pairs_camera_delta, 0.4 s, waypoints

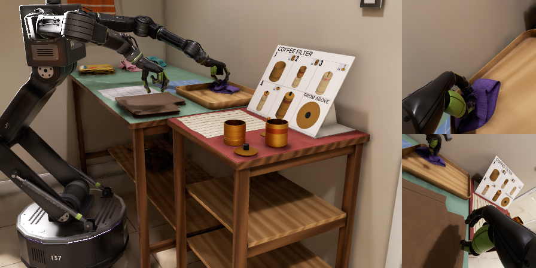R -184 -182 1690, 9 94 33, 98 -13 12, 39, tips 15 20 125, 24 74 126, 6 74 125, -10 41 66, -21 39 59. L 104 -261 2086, 24 89 38, -92 34 -21, 12, tips 16 -37 121, 23 -65 124, 6 -63 122, -10 -41 58, -21 -39 53. Base. Camera 1243, -1 -95 -31

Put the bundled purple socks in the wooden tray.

R: rotation rx=+0.0 ry=-0.1 rz=+0.0 grip=+1 thumb thumb_x=+0 thumb_y=+0 thumb_z=+0 index index_x=+0 index_y=+0 index_z=+0 middle middle_x=+0 middle_y=+0 middle_z=+0 ring ring_x=+0 ring_y=+0 ring_z=+0 little little_x=+0 little_y=+0 little_z=+0 | L: position x=+10 y=+3 z=-26 rotation rx=-1.5 ry=-1.3 rz=+4.2 grip=-12 thumb thumb_x=+0 thumb_y=-8 thumb_z=-1 index index_x=+0 index_y=+8 index_z=-1 middle middle_x=+0 middle_y=+7 middle_z=-1 ring ring_x=+0 ring_y=-1 ring_z=-2 little little_x=+0 little_y=-2 little_z=-2 | base forward=+0 left=+0 turn_left=+0.0
